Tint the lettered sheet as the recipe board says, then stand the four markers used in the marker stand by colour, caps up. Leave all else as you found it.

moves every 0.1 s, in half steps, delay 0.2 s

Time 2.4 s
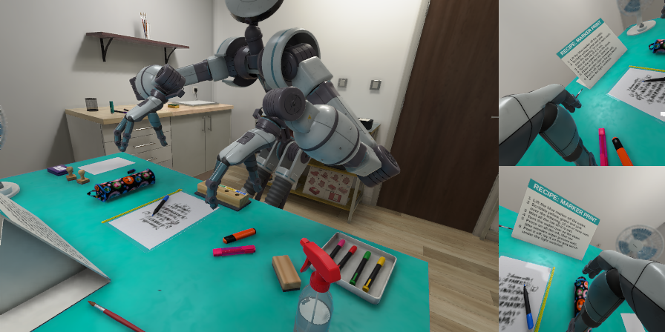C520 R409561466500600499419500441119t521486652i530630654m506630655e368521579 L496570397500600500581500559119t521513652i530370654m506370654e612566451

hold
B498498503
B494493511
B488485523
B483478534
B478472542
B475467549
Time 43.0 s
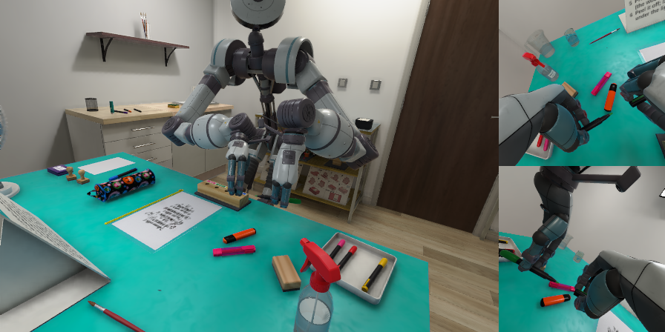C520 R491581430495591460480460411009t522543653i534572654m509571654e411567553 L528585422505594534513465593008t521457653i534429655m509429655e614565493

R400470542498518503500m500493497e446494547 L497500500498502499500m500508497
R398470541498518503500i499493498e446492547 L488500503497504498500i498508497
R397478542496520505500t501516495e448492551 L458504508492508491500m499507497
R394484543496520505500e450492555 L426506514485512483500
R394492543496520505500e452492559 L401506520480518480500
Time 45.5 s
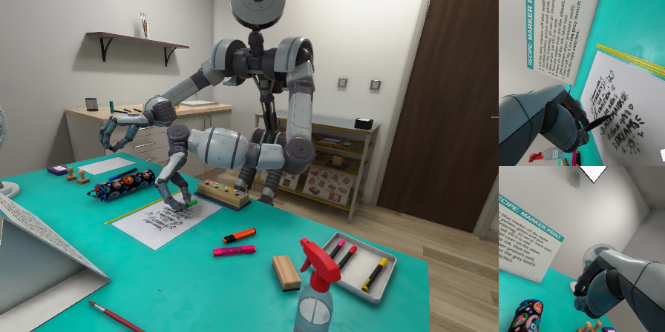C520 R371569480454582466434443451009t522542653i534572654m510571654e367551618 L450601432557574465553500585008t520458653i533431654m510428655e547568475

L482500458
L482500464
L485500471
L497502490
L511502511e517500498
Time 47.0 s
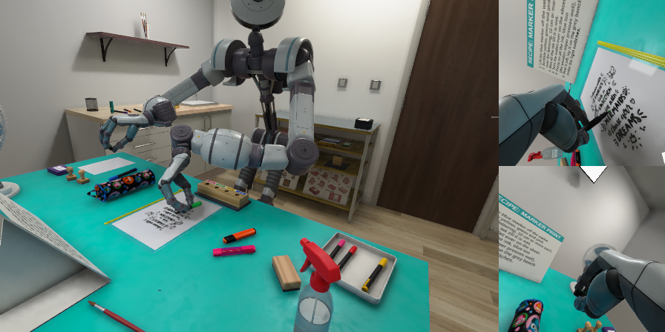C520 R371569480454582466434443451009t522542653i534572654m510571654e367551618 L454602432556574464553500585008t521457653i533429655m509429655e551569475

L480500457
L479500459e480484487
L479500461
L484500468
L497502488
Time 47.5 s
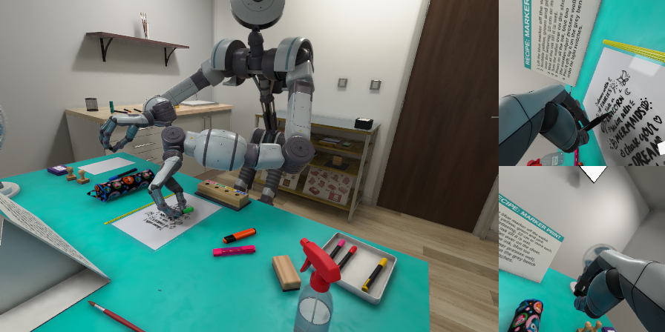C520 R371569480454582466434443451009t522542653i534572654m510571654e367551618 L448602421557574465553500585008t521457653i533430655m510429655e545565473

L511500509
L522500527
L528500536
L528502539
L526500538
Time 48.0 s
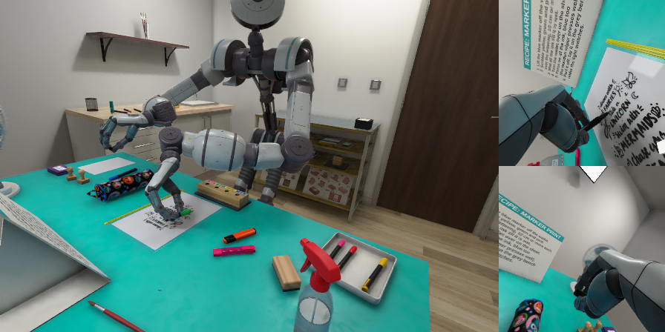C520 R371569480454582466434443451009t522542653i534572654m510571654e367551618 L451602424556574464553500585008t521457653i533429655m509429655e549567474

L526500535e525506504
L523494533e522502501
L519484522e514498498
L512468507e506492492
L509446479e502478481
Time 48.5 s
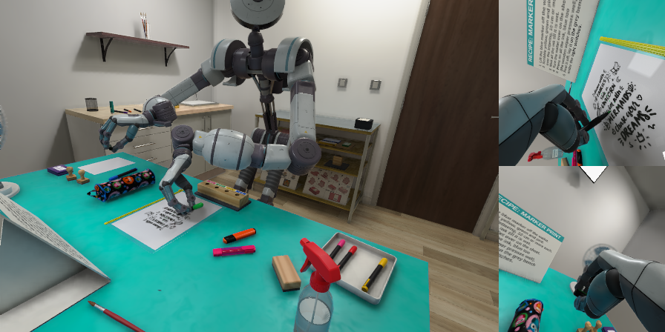C520 R371569480454582466434443451009t522542653i534572654m510571654e367551618 L457601432556575464553500585008t521457653i533429655m509429655e555568475

L506434459e498470473
L504440455e498470473
L504462468
L502478481
L502490494
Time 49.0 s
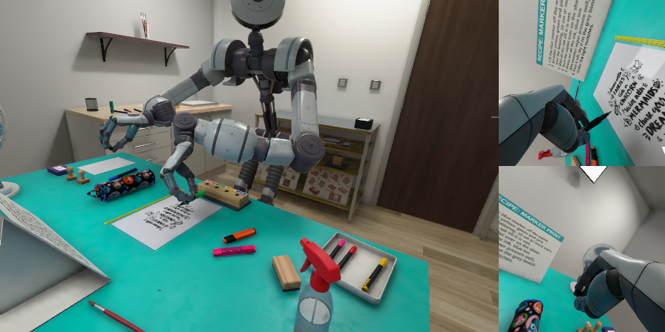C520 R371569480454582466434443451009t522542653i534572654m510571654e367551618 L459588425557574464553500585008t521457653i533429655m509429655e556562469

hold
L500500500
Rt502515495i499493498m499493497 L499502502
L492508514
L483514532
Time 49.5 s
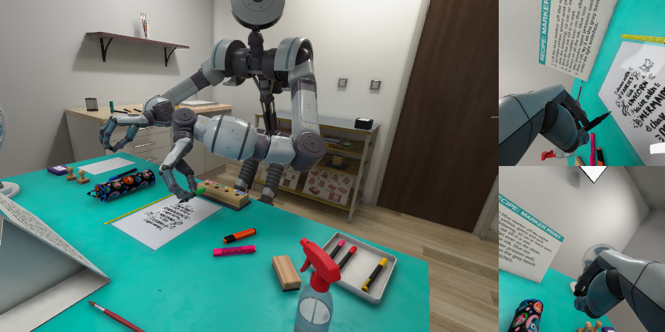C520 R371569480454582466434443451009t522542653i534572654m510571654e367551618 L459586423557574464553500585008t521457653i533429655m509429655e555562469

L473526552
L467536563
L476546547
L487548523
L498546506e503510510
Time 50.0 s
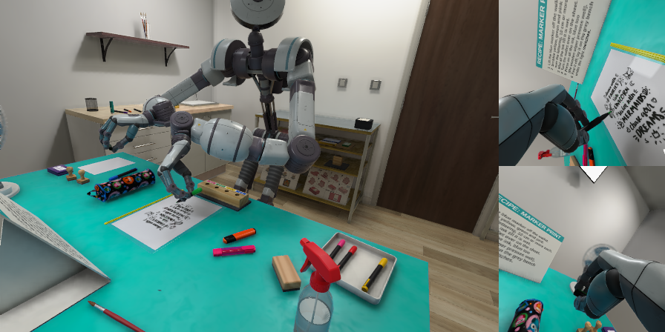C520 R371569480454582466434443451009t522542653i534572655m509571654e367551618 L453592435557574464553500585008t521457653i533429655m509429655e550568474

L500540500t503485495m499508496
L496526492
L491516486
L485508473
L482504464
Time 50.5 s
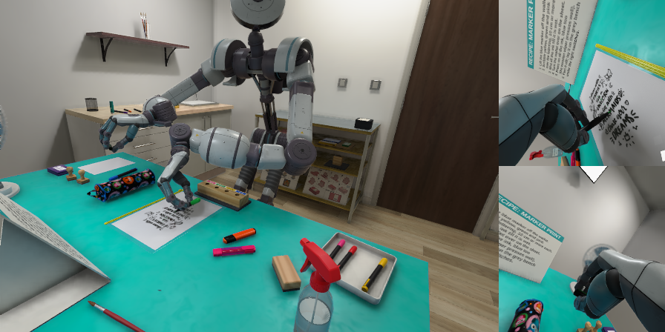C520 R371569480454582466434443451009t522542653i534572655m509571654e367551618 L452602435557574465553500585008t521457653i533429655m509429654e550569476

L480500457
L480500457
L479502459
L481500463e481484488
L486500472
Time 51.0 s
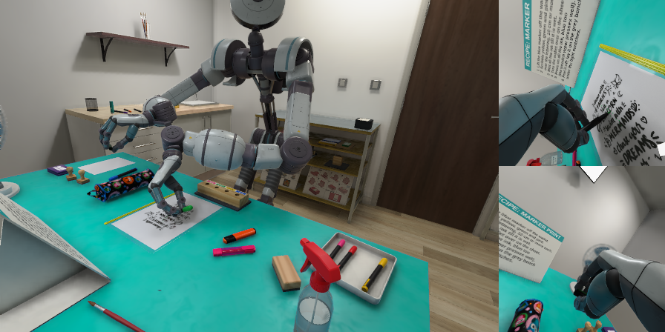C520 R371569480454582466434443451009t522542653i534572655m509571654e367551618 L447603425557574465553499585008t521457653i533430654m509429654e544567474

L495500484
L508502506
L519500525
L528502536
L528502539
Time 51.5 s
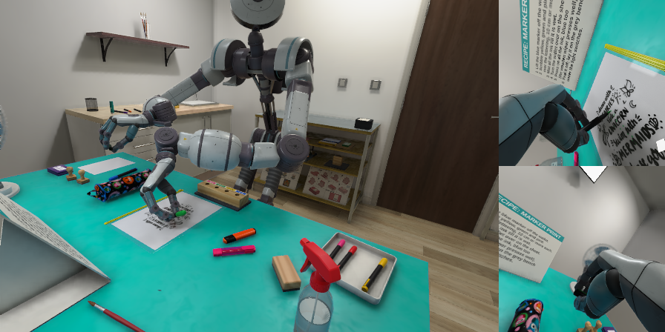C520 R371569480454582466434443451009t522542653i534572655m509571654e367551618 L446602422557574465553500585008t522457653i533429655m509430654e544566474

L528500536
L526502535
L521502529
L513502515e511500499
L500502493
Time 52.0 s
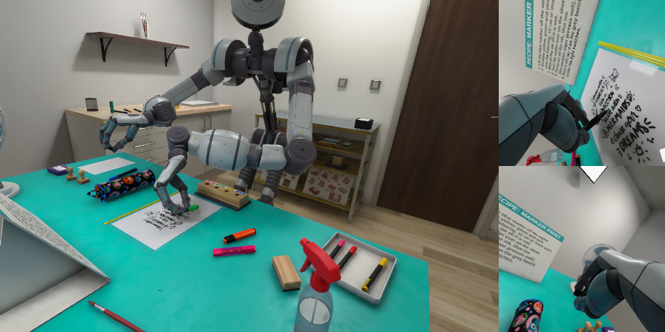C520 R371569480454582466434443451009t522542653i534572655m509571654e367551618 L453603431556575464553500585008t522457653i533429655m509430654e552569476

L488500473
L481500463
L479500459
L479500459
L479500461
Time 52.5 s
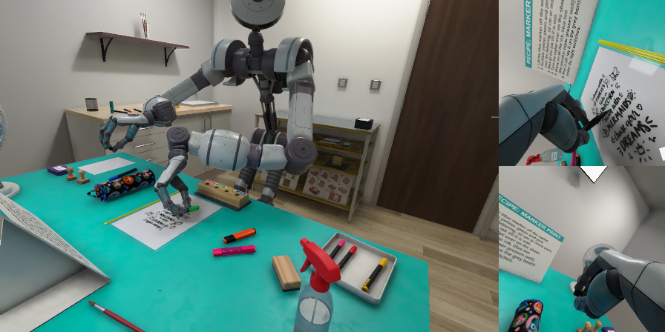C520 R371569480454582466434443451009t522542653i534572655m509571654e367551618 L451603427557574465553500585007t522457653i533429655m509430654e548567474

L486500466
L491500476e492488491
L504500498
L515500519
L524502534t501485496i499508497m499506497
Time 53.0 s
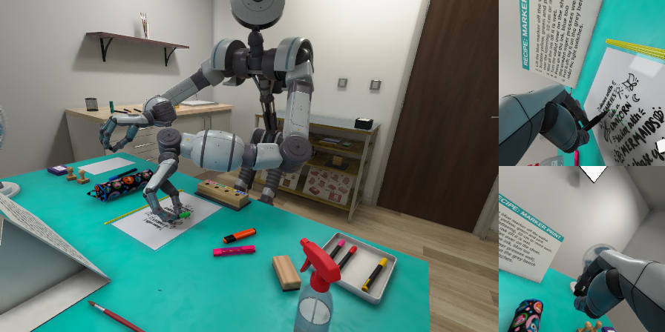C520 R371569480454582466434443451009t522542653i534572655m509571654e367551618 L447603419557574465553500585007t522457653i533429655m509430654e545565473

L528502536
L526500538
L526502538
L524498534
L523492530e520500500
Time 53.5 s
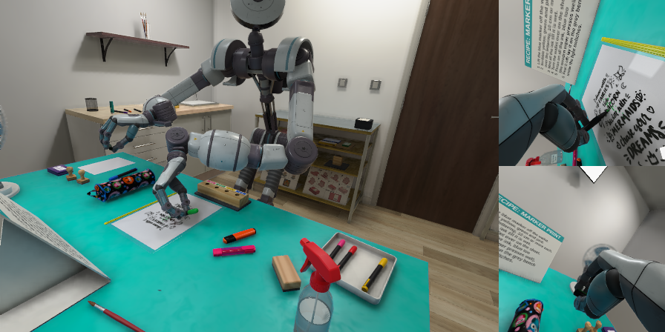C520 R371569480454582466434443451009t522542653i534572655m509571654e367551618 L454603428556575464553500585007t522457653i534429654m509430654e553568475

L515478517
L507462500
Rt500515495 L505444476
L506434459
L507440455
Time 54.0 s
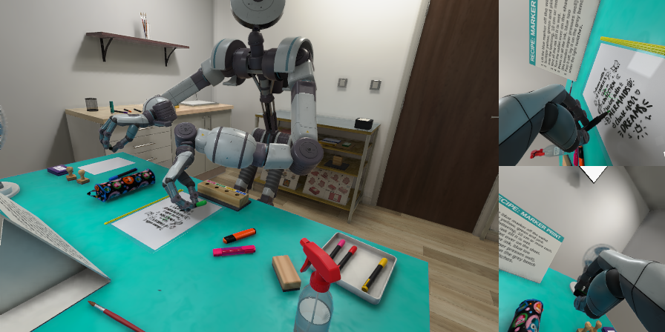C520 R371569480454582466434443451009t522542653i534572655m509571654e367551618 L458597432556574464553500585007t522457653i534429654m509430654e556567473

L504460468
L503478482e501484486
hold
hold
L500502500
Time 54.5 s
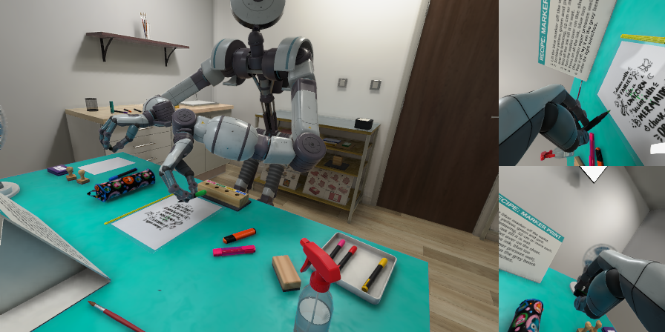C520 R371569480454582466434443451009t522542653i534572655m509571654e367551618 L459586423557574464553500585007t521457653i534429654m509430654e556562469

R501500498 L501500498
R511500496 L508500499502498501500
R523500490500496500500 L521500499504496505500
R546502482501492498500 L542498497510492510500
R568502474502488497500e511514466 L562496497515486514500
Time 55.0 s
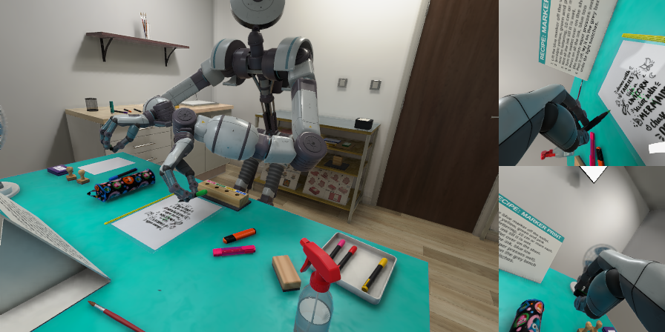C520 R373569479454582466434443451009t522542653i534572655m509571654e368552617 L461586423556576466552500585007t521457653i534429654m509430654e558562469

R588502464502484497500e515518454 L579494495518482519500
R596502460504482498500e520522447 L592498495521480521500
R603504458505482496500e527524442 L599496493523480523500
R603502458504482495500e528522441 L598496494523480523500
R603502458504482495500e528522441 L598494494521478521500
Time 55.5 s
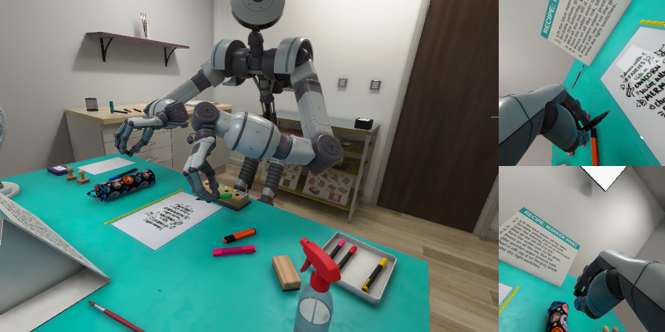C520 R396570469461584463441446440009t522542653i534572655m509571654e373557605 L481586423546588488539492592007t522457653i534429654m509430654e576564473

R602504459504480495500e531522440 L599498495521478521500
R603502458502480497500e532520439 L599496495523478523500
R603504458502480497500e535518438 L599498495523480523500t501485495m500505498
R603504458504482495500e537516438 L598498494523480523500
R602502459504482495500t502515495i499493497e540512438 L598496494521480521500
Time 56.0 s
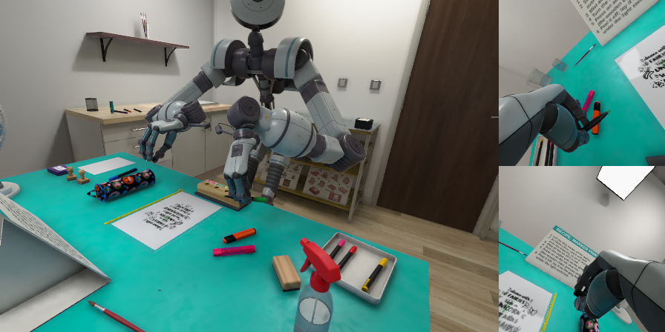C520 R423571458471587459450450429009t522542653i534572655m509571654e381562588 L507585423526595514524479595007t521457653i534429654m509430654e600564481

R602502459504482495500e540512438 L589498495518480519500
R603506458505480496500e543510437 L574500496516484515500
R601506457504480498500e545508438 L550500498511490511500
R601506457502480497500e545506441 L530498497507494508500
R599512460504482495500e547508445 L516502499
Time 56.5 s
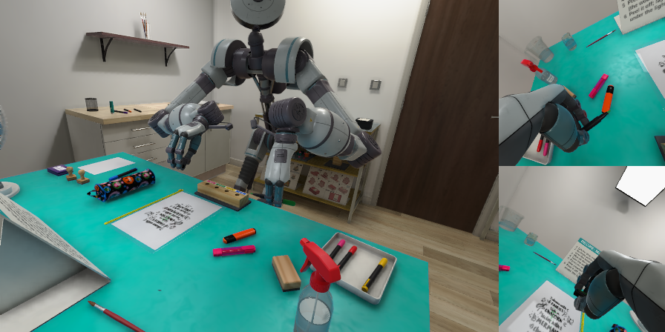C520 R450572447480589459462454420009t522542653i534572654m509571654e392565571 L527585422507595532515467593007t521457653i534429654m509429654e616562491

R599516460504482495500e549508449 L506500499503498500500
R599524460502482497500e549508452
R597528458502482497500e550508455
R597530458504482495500e551506456
R596528460502482494500e552504459
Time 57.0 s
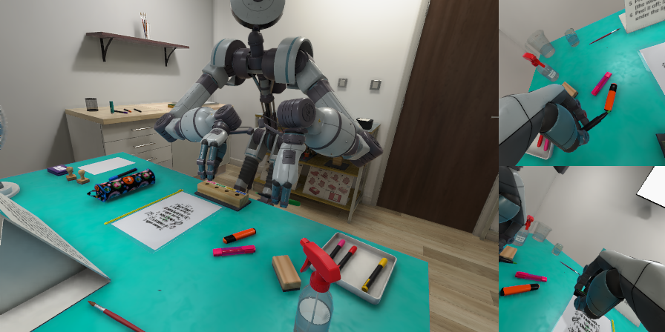C520 R477577436489591459474458413009t522542653i534572654m509571654e406567557 L528585422506594534513465593007t521457653i534429654m509429654e617562491

R588528464501482496500e548502464
R573524470502486497500e540502470
R550516478502490497500e529500479
R531510486500494497500e517500488
R512506494e505500496
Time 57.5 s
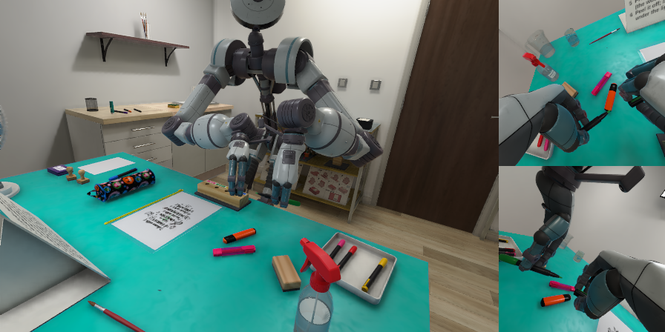C520 R499584426497592461485461409009t522542653i534572654m509571654e418567547 L529585422506594534513466593007t521457653i534429654m509429654e617562491

R503502500e502502501
R499500502500498500500
hold
hold
L499500502498502496500
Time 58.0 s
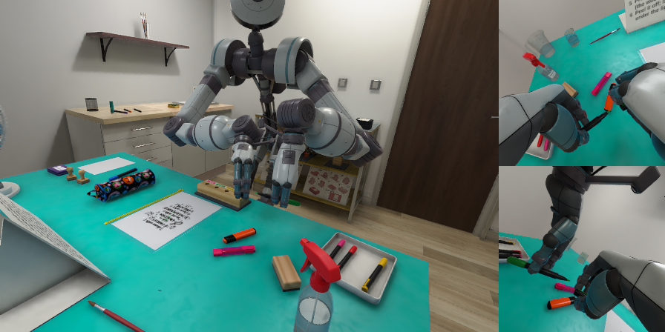C520 R500584426498592461486461409009t522542653i534572654m509571654e418567547 L528585422506594534513466593007t521457653i534429654m509429654e617562491

L497500500497504490500
R503500500 L494500501498506483500
R507500498 L494500501499506479500e494470465
R512500497 L496500499499506482500e501462466
R520500497 L498500499500504487500e505468474
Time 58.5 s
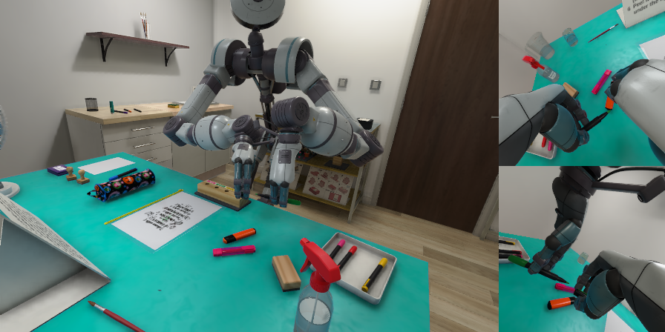C520 R501584426498592461486461409009t522542653i534572654m509571654e419567547 L528585422519593532513466593007t521457653i534429654m509429654e615559487

R522500497 L499500502499502494500
R522498497
R522496497
R522500497
R521502496
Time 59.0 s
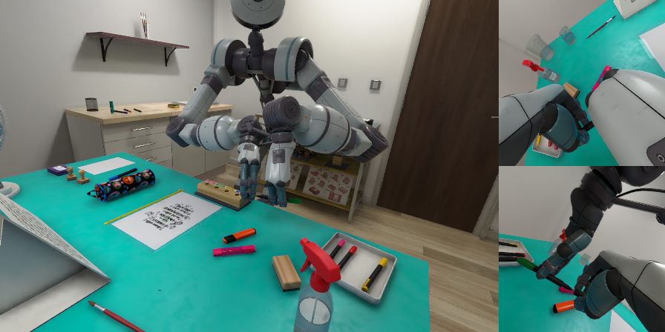C520 R506584425498592461486461409009t522542653i534572654m509571654e423568545 L528585422523592531513466593007t521457653i534429654m509429654e616555484

R521500496
R522498497
R521498499
R516500499
R511500499e506496492
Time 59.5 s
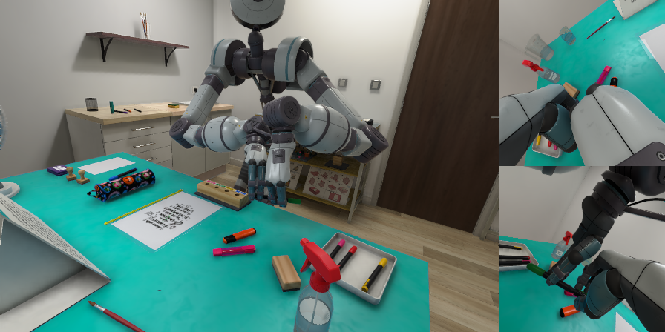C520 R512584424498592461486461409009t522542653i534572654m509571654e428568543 L528585422523592531513466593007t521457653i534429654m509429654e616555484

hold
hold
hold
Rt501507498i499497499m499496498
Rt501500500i500499500m500499500
Rt500499500i500501500m500501500
